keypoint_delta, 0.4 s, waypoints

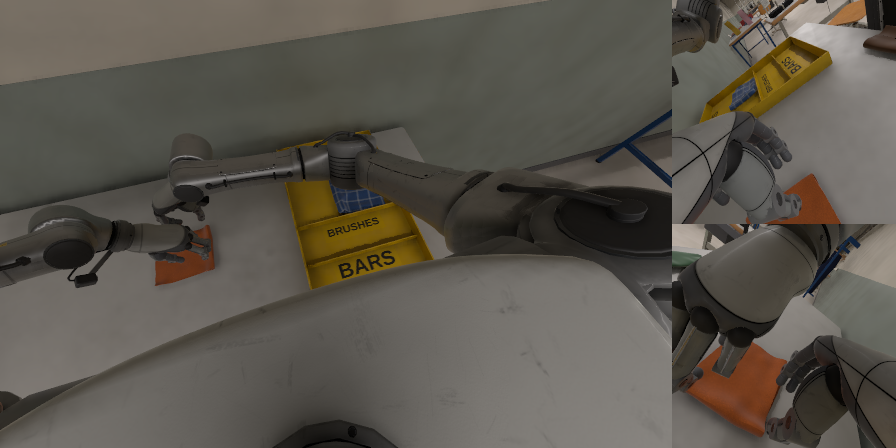R -414 569 285, -5 100 -1, -94 -5 -33, 41, tips 14 22 134, 25 80 135, 7 80 135, -11 43 71. L -379 571 180, -5 100 -1, -94 -5 -33, 41, tips 14 -22 134, 25 -79 135, 7 -79 135, -11 -44 71. Base. Camera 1462, 0 90 44, 100 0 0

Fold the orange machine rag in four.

R504573501504500502496499499t500500500i500501500m500500500r500500501 L505573500505501499496500497t500500500i500500500m500501500r500500501 B500500500
